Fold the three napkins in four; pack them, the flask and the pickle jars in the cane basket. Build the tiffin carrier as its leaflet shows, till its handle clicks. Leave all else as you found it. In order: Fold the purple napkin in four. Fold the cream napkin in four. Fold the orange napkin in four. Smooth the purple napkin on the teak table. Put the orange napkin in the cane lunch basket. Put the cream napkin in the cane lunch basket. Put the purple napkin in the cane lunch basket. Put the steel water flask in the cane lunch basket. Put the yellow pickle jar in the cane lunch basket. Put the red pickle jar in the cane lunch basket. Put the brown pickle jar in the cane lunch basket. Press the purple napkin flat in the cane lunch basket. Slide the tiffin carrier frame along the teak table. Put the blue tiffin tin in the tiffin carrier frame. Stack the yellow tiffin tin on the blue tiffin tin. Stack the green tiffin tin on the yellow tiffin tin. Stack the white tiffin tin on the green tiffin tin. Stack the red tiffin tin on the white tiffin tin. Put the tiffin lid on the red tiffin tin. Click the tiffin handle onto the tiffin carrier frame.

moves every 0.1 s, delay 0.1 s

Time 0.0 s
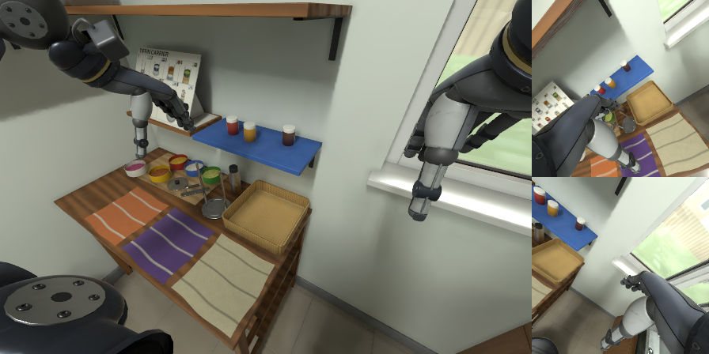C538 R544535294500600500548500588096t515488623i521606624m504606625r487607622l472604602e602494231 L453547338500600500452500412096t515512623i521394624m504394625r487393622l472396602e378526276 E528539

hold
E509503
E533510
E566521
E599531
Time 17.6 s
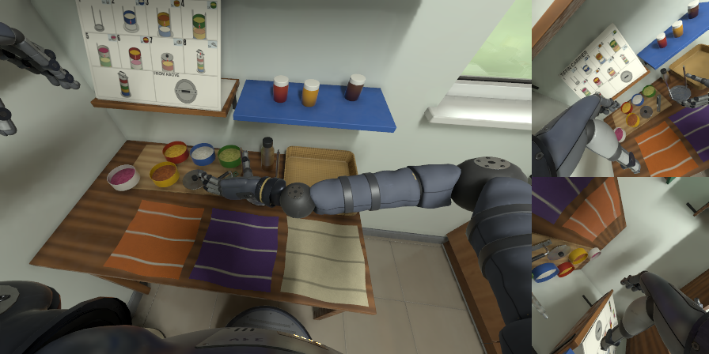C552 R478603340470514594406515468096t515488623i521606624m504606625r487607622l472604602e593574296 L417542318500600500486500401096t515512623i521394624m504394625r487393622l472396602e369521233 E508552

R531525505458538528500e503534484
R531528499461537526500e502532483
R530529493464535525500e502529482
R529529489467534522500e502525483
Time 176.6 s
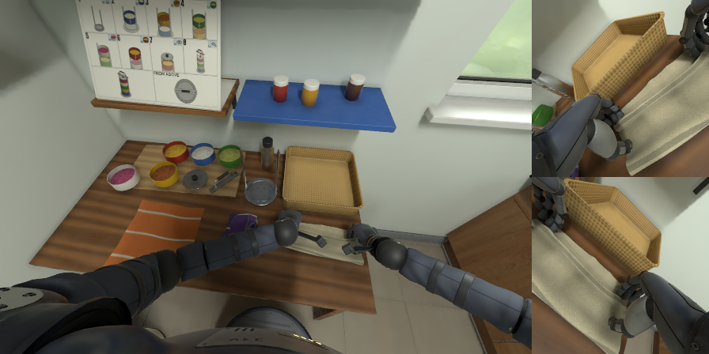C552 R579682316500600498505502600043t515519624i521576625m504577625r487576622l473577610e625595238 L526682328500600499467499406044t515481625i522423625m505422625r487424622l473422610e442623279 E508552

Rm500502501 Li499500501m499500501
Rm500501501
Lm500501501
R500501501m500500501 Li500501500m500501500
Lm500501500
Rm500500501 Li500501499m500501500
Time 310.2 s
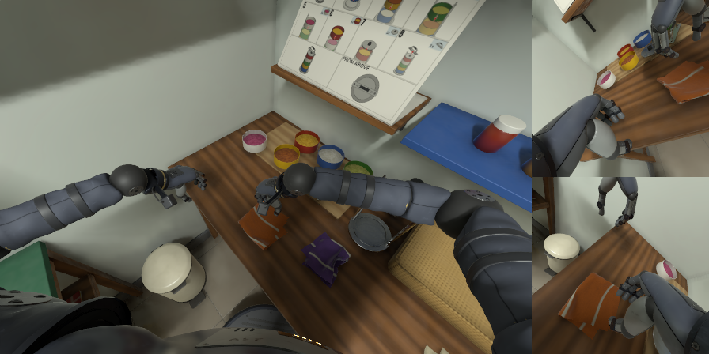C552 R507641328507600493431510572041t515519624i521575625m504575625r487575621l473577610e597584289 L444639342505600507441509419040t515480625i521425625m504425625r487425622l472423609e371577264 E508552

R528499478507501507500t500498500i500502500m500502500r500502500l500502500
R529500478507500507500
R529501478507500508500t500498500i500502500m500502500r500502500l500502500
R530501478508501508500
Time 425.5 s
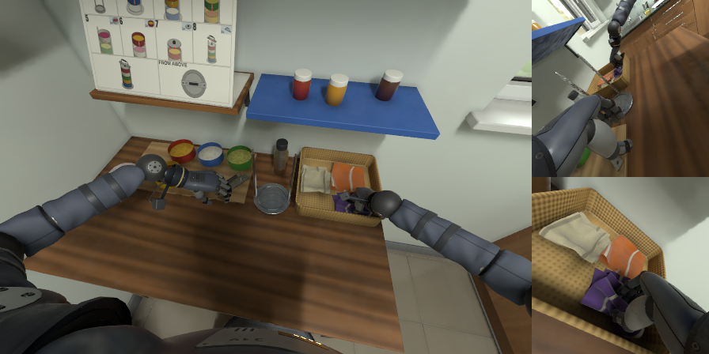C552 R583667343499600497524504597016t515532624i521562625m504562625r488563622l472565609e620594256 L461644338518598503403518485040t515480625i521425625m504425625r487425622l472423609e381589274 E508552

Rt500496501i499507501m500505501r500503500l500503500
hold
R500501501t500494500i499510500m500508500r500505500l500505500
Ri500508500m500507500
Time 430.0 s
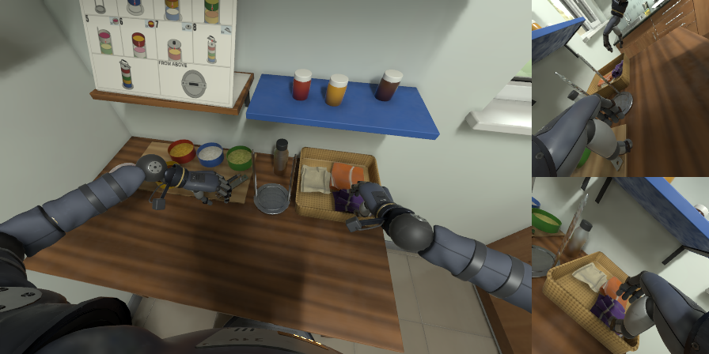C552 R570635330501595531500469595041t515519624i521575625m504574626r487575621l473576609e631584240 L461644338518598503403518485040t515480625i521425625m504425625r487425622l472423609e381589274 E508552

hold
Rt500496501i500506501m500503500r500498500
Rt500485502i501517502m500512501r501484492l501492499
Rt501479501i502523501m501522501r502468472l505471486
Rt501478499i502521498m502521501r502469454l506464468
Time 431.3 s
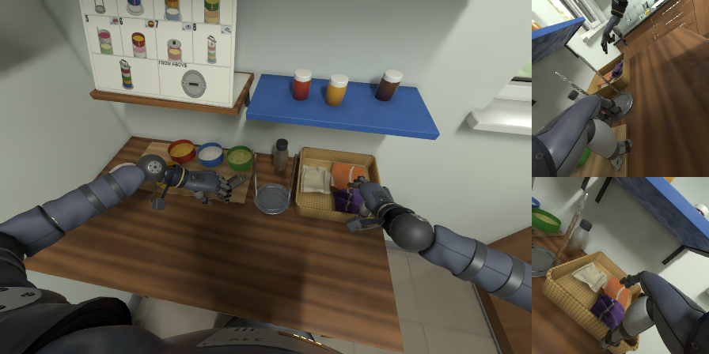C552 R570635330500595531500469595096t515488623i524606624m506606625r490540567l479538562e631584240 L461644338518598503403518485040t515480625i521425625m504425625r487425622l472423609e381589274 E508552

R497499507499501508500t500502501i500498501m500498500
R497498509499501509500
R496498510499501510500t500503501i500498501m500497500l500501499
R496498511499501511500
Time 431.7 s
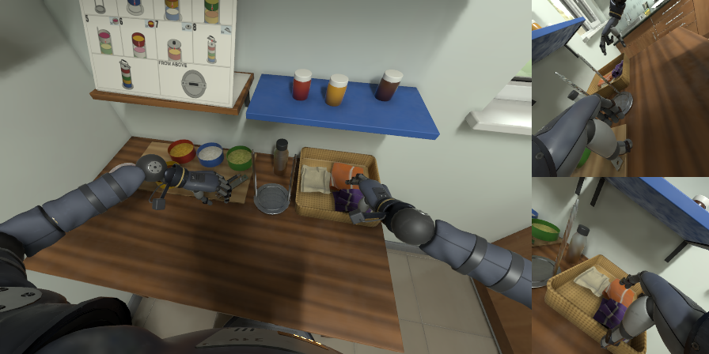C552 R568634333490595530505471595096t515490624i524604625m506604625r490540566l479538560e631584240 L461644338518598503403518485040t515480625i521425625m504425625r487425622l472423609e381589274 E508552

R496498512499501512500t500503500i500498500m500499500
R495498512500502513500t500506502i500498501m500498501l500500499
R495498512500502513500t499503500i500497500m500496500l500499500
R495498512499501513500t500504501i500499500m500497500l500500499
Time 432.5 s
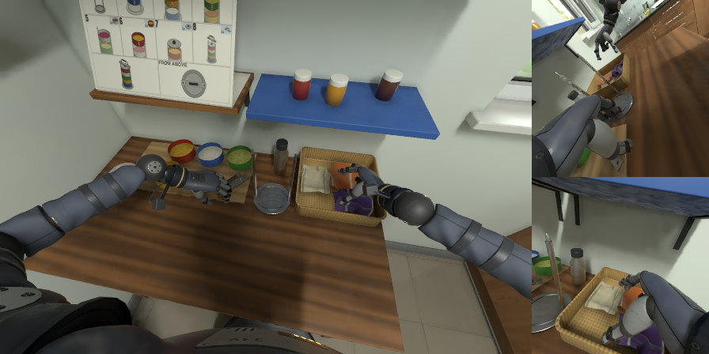C552 R561632345452583529520479596088t515496625i524599626m506599625r490540566l479539559e629586245 L461644338518598503403518485040t515480625i521425625m504425625r487425622l472423609e381589274 E508552

R494499514499502515500t500502499i500497499m500495500
R494499514499502515500t500502499i500497499m500495500r500500501l500500501
R493499515499502515500t500503500i500496500
R492500516501503515500i500499500
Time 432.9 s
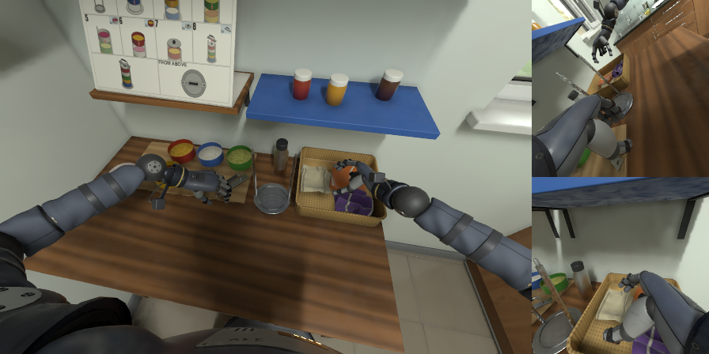C552 R558631351435571529527486595078t515500624i524595625m506593625r490540566l479539560e626589248 L461644338518598503403518485040t515480625i521425625m504425625r487425622l472423609e381589274 E508552

R490502517503504515500i500497500
R489503516504505515500
R489502516504505514500
R489503516503505514500
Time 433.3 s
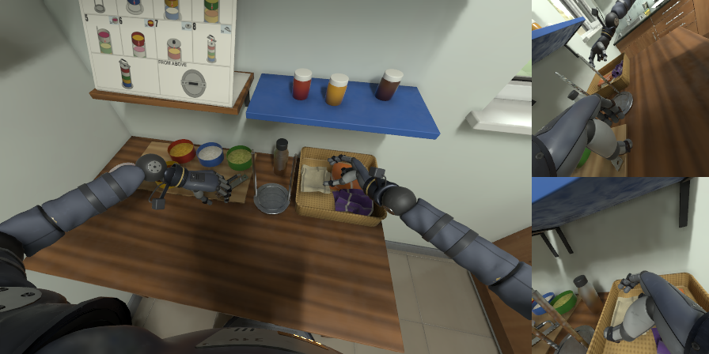C552 R553631359423553536536488593075t515502624i523592625m506592625r490540566l479539560e619599249 L461644338518598503403518485040t515480625i521425625m504425625r487425622l472423609e381589274 E508552

R490503517503505514500
R490503516503505514500
R490502516503505514500
R489503515503505513500
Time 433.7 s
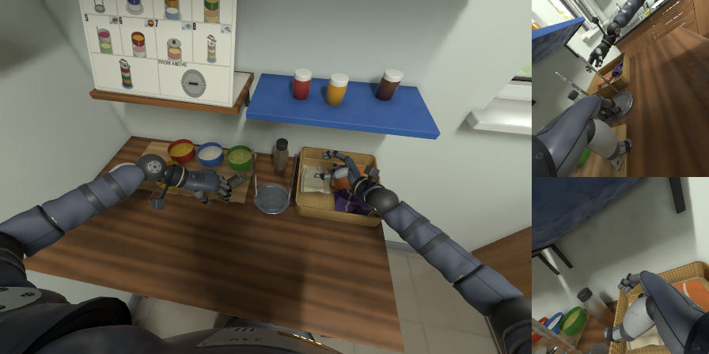C552 R548631366417534544544493589075t515502624i523592625m506592625r490540566l479539560e609608251 L461644338518598503403518485040t515480625i521425625m504425625r487425622l472423609e381589274 E508552

R490503514503505513500
R490502514503504513500
R489502514503504512500
R487502515503504510500
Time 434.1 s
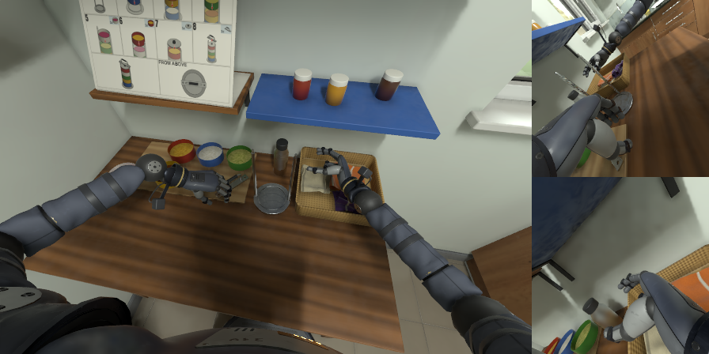C552 R544632373415516550551498586075t515502624i523592625m506592625r490540566l479539560e598615254 L461644338518598503403518485040t515480625i521425625m504425625r487425622l472423609e381589274 E508552

R483503515503502508500
R479502516503501507500
R477502516503501506500
R477501515503500505500
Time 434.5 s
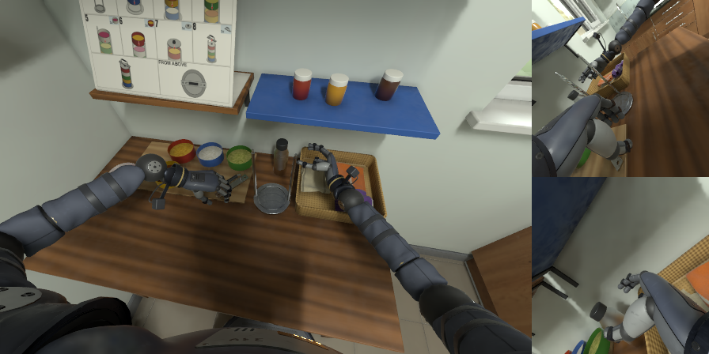C552 R535632380415504553553500585075t515502624i523592625m506592625r490540566l479539560e587618260 L461644338518598503403518485040t515480625i521425625m504425625r487425622l472423609e381589274 E508552

R481501512502500503500
R490501507501500502500
hold
hold
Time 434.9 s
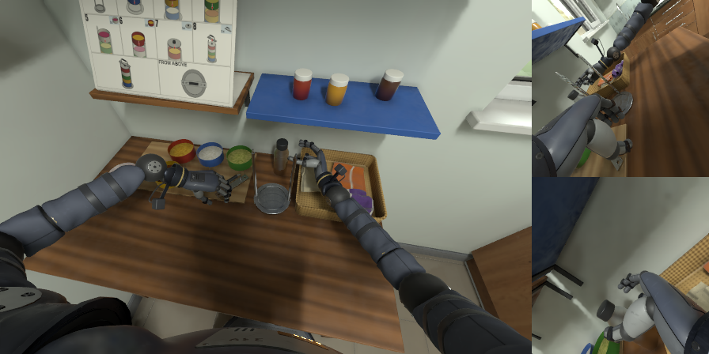C552 R530633383415500552552500585075t515502624i523592625m506592625r490540566l479539560e582618264 L461644338518598503403518485040t515480625i521425625m504425625r487425622l472423609e381589274 E508552

hold
hold
R497499502t500501500
R494499505i500499500
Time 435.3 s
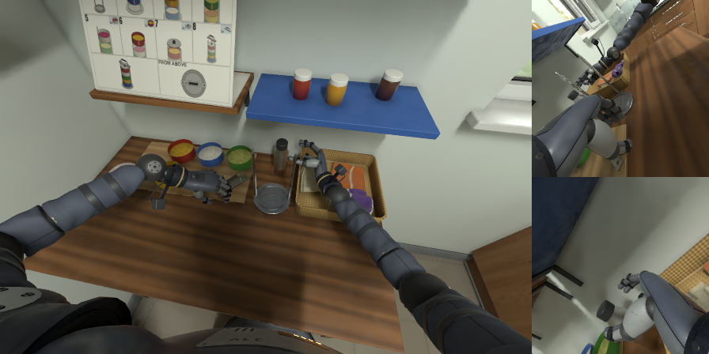C552 R529633384415500552552500585075t515502624i523592625m506592625r490540566l479539560e582618264 L461644338518598503403518485040t515480625i521425625m504425625r487425622l472423609e381589274 E508552

R491499506t500506500i500496500m500497500r500500499l500500499
R490500507t500502500i500498500m500498500
R489500507t500507500i500496500m500496500
R489500508500501500500t500501500i500499500m501500500l501500500
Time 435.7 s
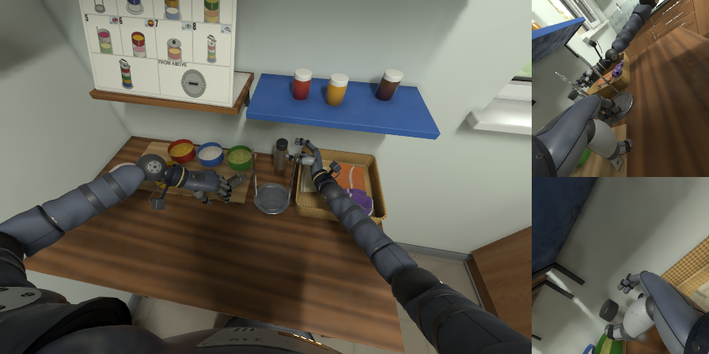C552 R525632387415500552552500585069t515506624i523589625m506590625r490540566l478539559e578618268 L461644338518598503403518485040t515480625i521425625m504425625r487425622l472423609e381589274 E508552

R489500508t500499500m500499500
R489499508t500498500m500499500r500500501
R489499507
R490500507501500501500t500501500i500499500
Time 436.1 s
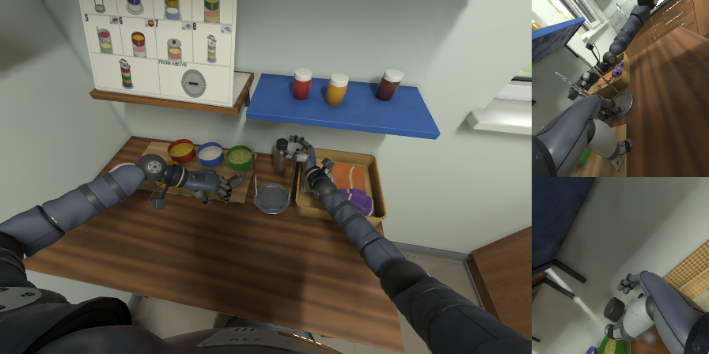C552 R521632390415500553553500585067t515506624i523588625m506588625r490540566l479539559e573617271 L461644338518598503403518485040t515480625i521425625m504425625r487425622l472423609e381589274 E508552

R491500506
R493500505
R496500503
hold
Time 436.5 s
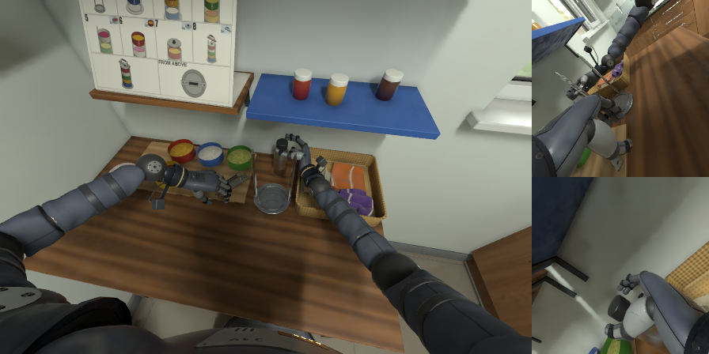C552 R517632392415498553553500585066t515506624i523587625m506588625r490540566l479539559e569615274 L461644338518598503403518485040t515480625i521425625m504425625r487425622l472423609e381589274 E508552

R500499500
Rt500504500i500495500m500496500
Rt500505500i500494500m500495500
Rm500495500
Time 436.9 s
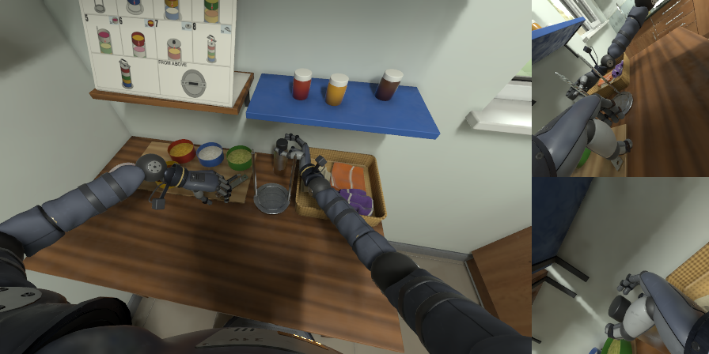C552 R517632392415498553553500585060t515509624i523583625m506585625r490540566l479539559e569615274 L461644338518598503403518485040t515480625i521425625m504425625r487425622l472423609e381589274 E508552

Rt500504500i500495500m500495500
Rt499504500i500495500m500495500
Rt499504500i500495500m500495500
Rt500504500i500495500m500495500
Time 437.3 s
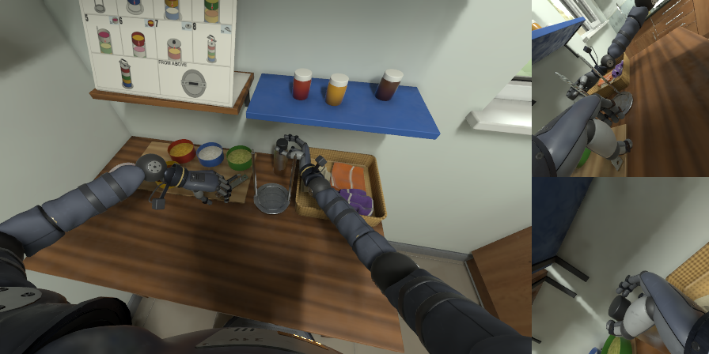C552 R517632392415498553553500585050t515514624i523577625m506579625r490540566l479539559e569615274 L461644338518598503403518485040t515480625i521425625m504425625r487425622l472423609e381589274 E508552

Rt500504500i500496500m500495500
Rt500504500i500495500m500495500
Rt500504500i500496500m500495500
Rt500499500i500496500m500495500
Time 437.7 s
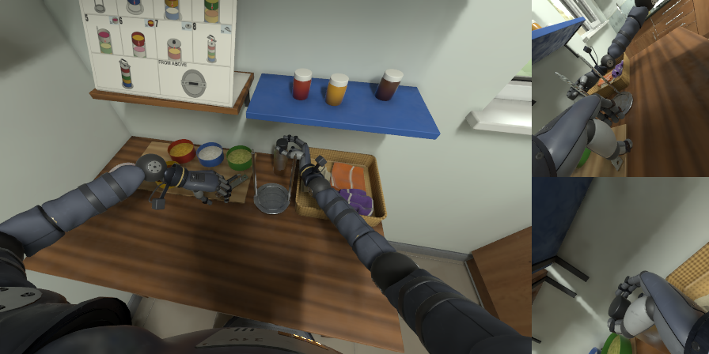C552 R517632392415498553553500585041t515517625i523572625m506573625r490540566l479539559e569615274 L461644338518598503403518485040t515480625i521425625m504425625r487425622l472423609e381589274 E508552

Rt500499500i501500500m500495500
Rt500507499i500498500m500498499r500500499
Rt502524495i499491498m500492497r500500497l500500498
Rt503537489i498483496m500485494
Rt504539486i498481494m499482493r500500497l500500497
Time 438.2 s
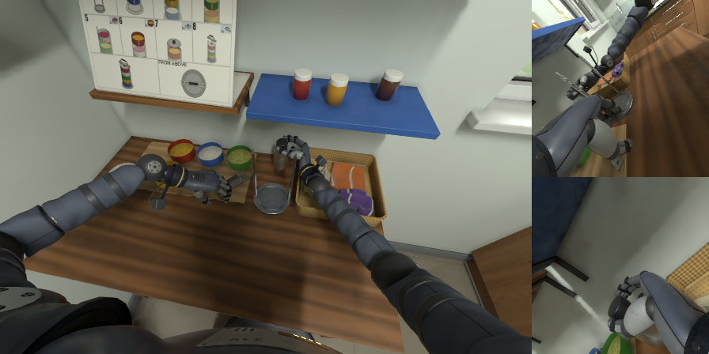C552 R517632392415498553553500585037t515519624i524571625m506571625r490540565l479539558e569615274 L461644338518598503403518485040t515480625i521425625m504425625r487425622l472423609e381589274 E508552

Rt504539486i498479494m499480492r500500497
Rr500500497l501501498
Rr500500497l501501498
Rr500500497l501501498
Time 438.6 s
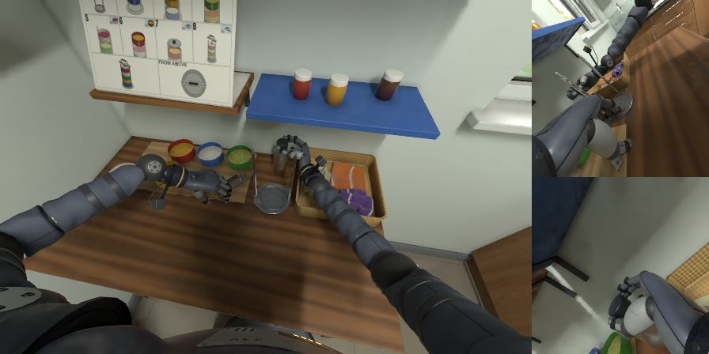C552 R517632392415498553553500585036t515520624i525570625m506571625r490540561l479540555e569615274 L461644338518598503403518485040t515480625i521425625m504425625r487425622l472423609e381589274 E508552

Rt503536488i497481494m500482493l500500498
Rt502528492i497485496m500486495r500501497l500500498
Rl500500498
hold
Ri498485496r499501499l500501499
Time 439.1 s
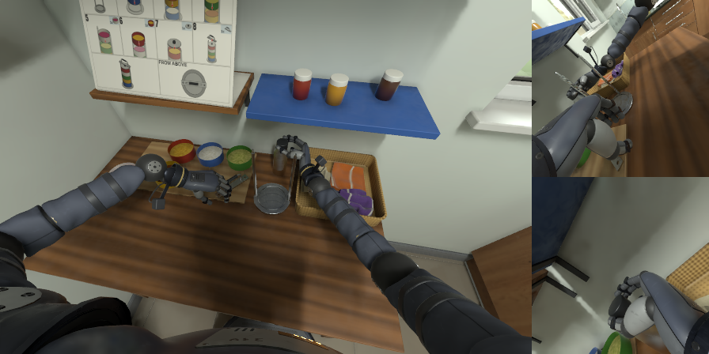C552 R517632392415498553553500585036t516520624i524570625m506571625r491541558l479540552e569615274 L461644338518598503403518485040t515480625i521425625m504425625r487425622l472423609e381589274 E508552

hold
hold
R501497500t501530492m500485495r500501499l500501499
R501492500t502534489i497482495m500483494
R501488501500500500500t502530491i497484496m500485495r500501499
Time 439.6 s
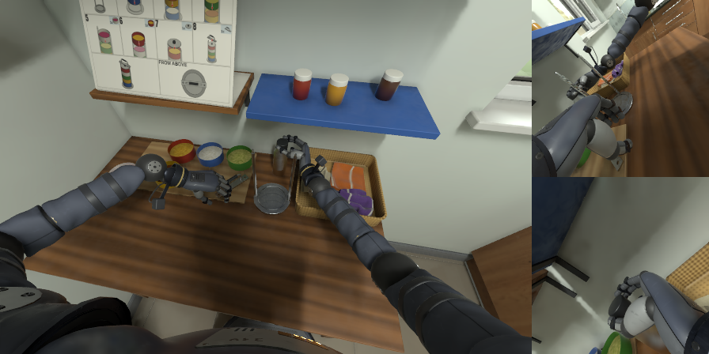C552 R517632392415498553553500585036t516520624i525570625m506571625r490541557l478541552e569616274 L461644338518598503403518485040t515480625i521425625m504425625r487425622l472423609e381589274 E508552

R501486500t505531490i498488496m499482493r500501499
R501482500t507532489i499497499m499475490
R501481500t507535486i499496498m499473488
R501482500t507536486i499496499m500471488
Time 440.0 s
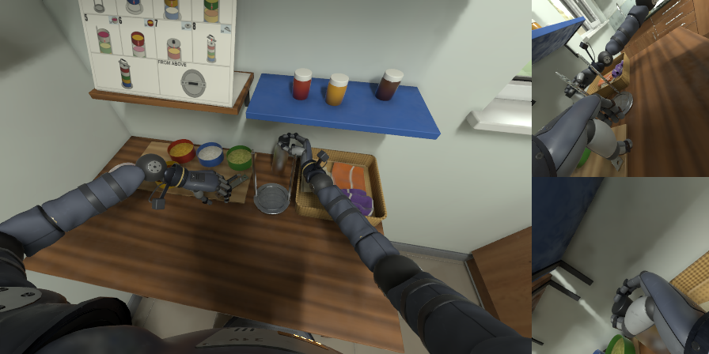C552 R518626392415499553553500585027t513525623i523558622m506574626r490543556l478542551e571616272 L461644338518598503403518485040t515480625i521425625m504425625r487425622l472423609e381589274 E508552

R502483499500501500500t507539484i499492498m500468486
R503483499
R503484498500501500500
R503484498
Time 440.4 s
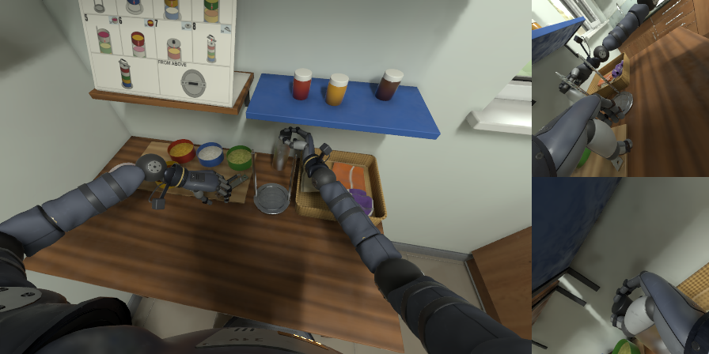C552 R519619392416499554554500584025t514525624i523557623m506574626r490543556l478542551e571617270 L461644338518598503403518485040t515480625i521425625m504425625r487425622l472423609e381589274 E508552

R502486499500501501500
R503487499500502501500i499495498m499467485
R502489499
R501493499
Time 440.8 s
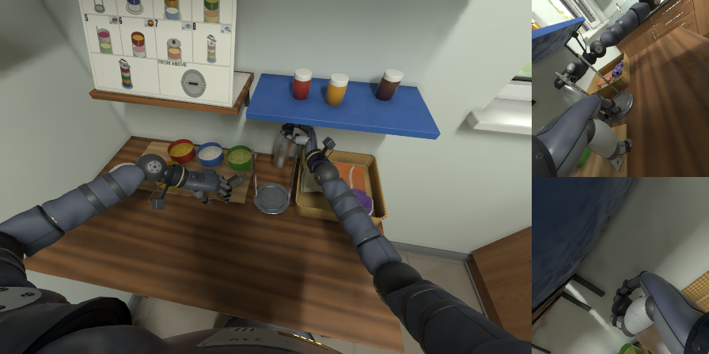C552 R520614392417499556556501583025t514525624i523557623m505574626r490543556l478542551e569618269 L461644338518598503403518485040t515480625i521425625m504425625r487425622l472423609e381589274 E508552

hold
hold
hold
R500503499
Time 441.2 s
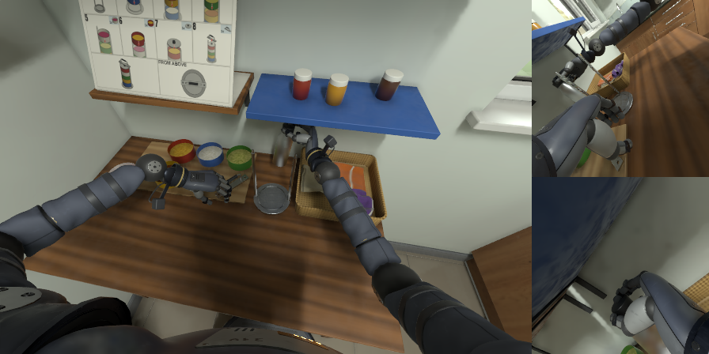C552 R520613392417499556556501583025t514526624i523556623m505574626r490543556l478542551e569619269 L461644338518598503403518485040t515480625i521425625m504425625r487425622l472423609e381589274 E508552

R500506499
R500508499i499496499
R500509500
R500510500
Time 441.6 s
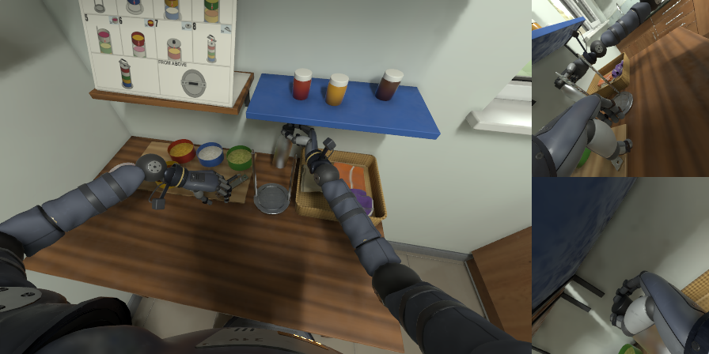C552 R520616392417499556556501583025t514526624i523557623m505574626r490543556l478542551e570618269 L461644338518598503403518485040t515480625i521425625m504425625r487425622l472423609e381589274 E508552

R500510499
R500511499
R500512499
R500511500i499497499m500466484
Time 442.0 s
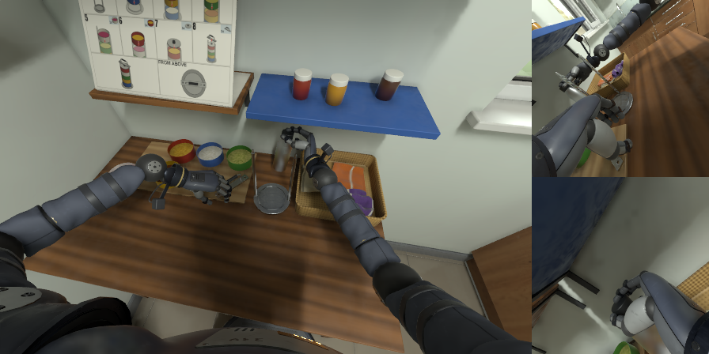C552 R520621392417498556556501583025t515526624i523557623m504574626r490543556l478542551e570618269 L461644338518598503403518485040t515480625i521425625m504425625r487425622l472423609e381589274 E508552

R500511500
R500510499
R499510499m497468485
R498509499
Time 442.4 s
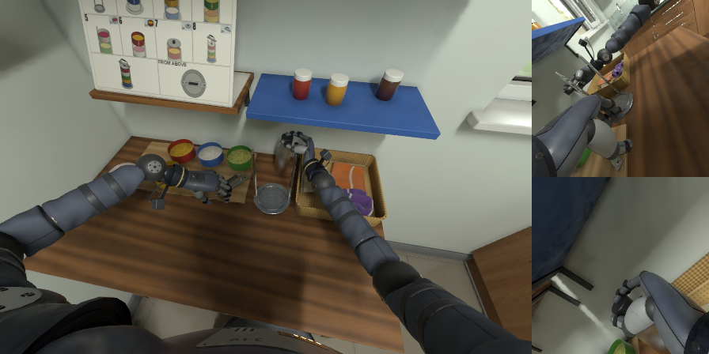C552 R520626392417498556556501583025t512526624i523556623m509575626r490543556l478542551e570618270 L461644338518598503403518485040t515480625i521425625m504425625r487425622l472423609e381589274 E508552

R498507499
R498504499t509538484i499499499m495466484
R496503499
R494501498t511538484m496465483
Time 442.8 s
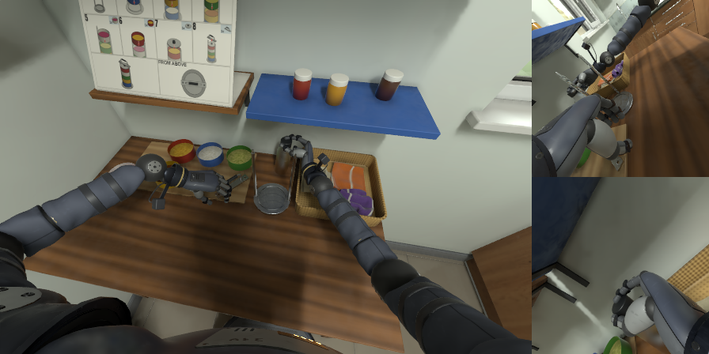C552 R519630392417499556556501583025t512526624i523556623m508575626r490543556l478542551e569618271 L461644338518598503403518485040t515480625i521425625m504425625r487425622l472423609e381589274 E508552

R494500498
Rt506537484i500497499
R499500499t502535485
hold
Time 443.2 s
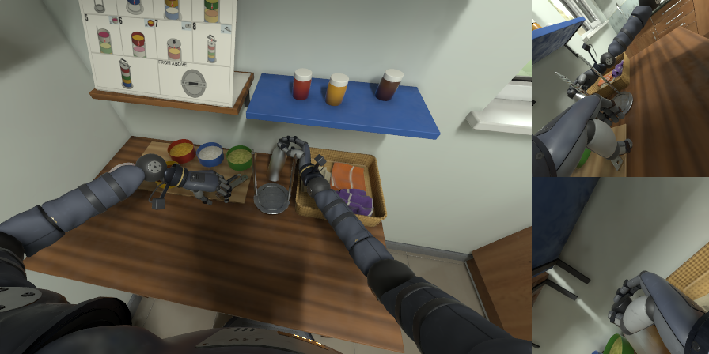C552 R518630392417498556556500583022t520528624i523557623m501573626r490543556l478542551e567618271 L461644338518598503403518485040t515480625i521425625m504425625r487425622l472423609e381589274 E508552

Rt499534485
hold
Rt498534485i499499500m504466483
Rt497532487i500501501m504471487
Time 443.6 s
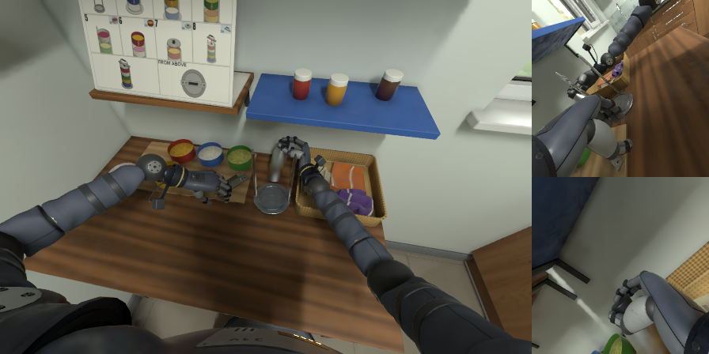C552 R517630391417499556556500583022t519528624i523556623m501574626r490543556l478542551e567618270 L461644338518598503403518485040t515480625i521425625m504425625r487425622l472423609e381589274 E508552

Rt496528489i500503501m504473488
R500501500t497524491i500504501m502475489
R500502499500499499500t498520493i499495497m503476490
R500501499501498499500t496519494i499495498m501477491
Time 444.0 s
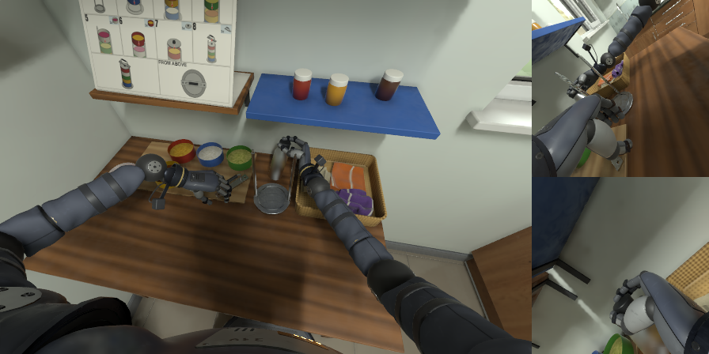C552 R517630392417498556556501583023t517529623i523559624m505574626r490543556l478542551e567618271 L461644338518598503403518485040t515480625i521425625m504425625r487425622l472423609e381589274 E508552

R499500498502497499500t496518494i499496499
R498500498502495499500i500499500
R497502497503494498500t498518495i500497500m499480492
R498502497503493498500t498517495
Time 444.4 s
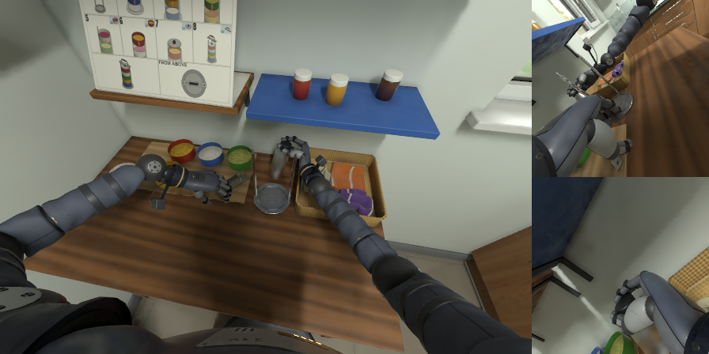C552 R517630391414498551551497586017t515530623i523556623m507567624r490543555l478542551e572615274 L461644338518598503403518485040t515480625i521425625m504425625r487425622l472423609e381589275 E508552

R497501496504493498500
R498501495504493498500
R498502494504492499500m498483492
R499502494504493499500
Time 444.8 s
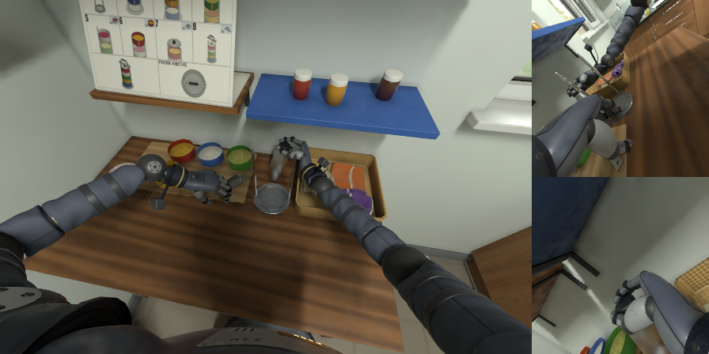C552 R515629389409498541541490590016t515530623i523555623m507566625r490543555l478542551e576611278 L461644338518598503403518485040t515480625i521425625m504425625r487425622l472423609e381589274 E508552

R499502495504494498500
R499502495504494498500
R499502495504495499500
R499502495503496499500
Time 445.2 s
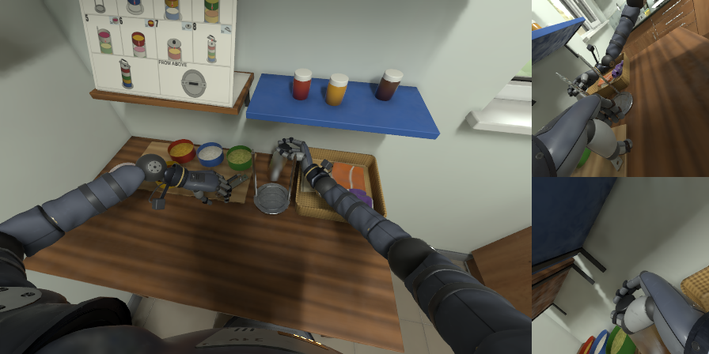C552 R514629386406497533533483593015t515530623i523555623m505565625r490543555l478542551e578608280 L461644338518598503403518485040t515480625i521425625m504425625r487425622l472423609e381589275 E508552

R499502496502497499500t497515495
R500502497502498500500
R500502498501499500500
hold
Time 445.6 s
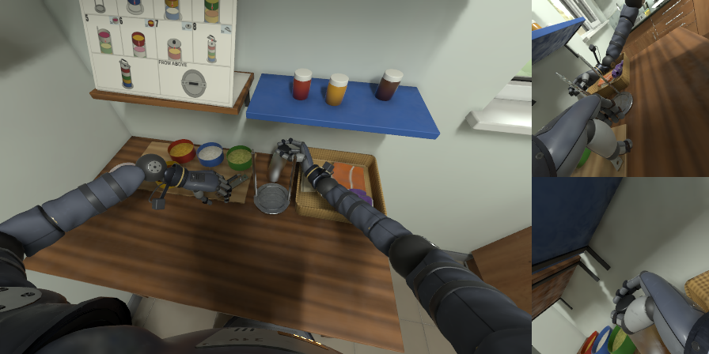C552 R514629384404496529529480593015t515530623i523555623m505565625r490543555l478542551e578608281 L461644338518598503403518485040t515480625i521425625m504425625r487425622l472423609e381589275 E508552

hold
R500503500500499499500t497514496m500485493
R499503500500498498500t496512497i499499499m500486494
R497503500500496497500t496510497m500487494
